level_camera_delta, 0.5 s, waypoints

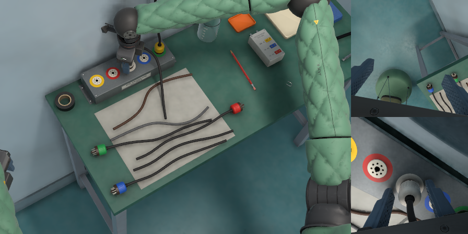R -34 1355 859, 0 100 0, 21 0 98, 51. L -304 1106 342, 0 100 0, 22 0 98, 110. Camera 1424, 8 89 44, 100 -9 0

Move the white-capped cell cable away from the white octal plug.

R500491499500509500508 L500500500
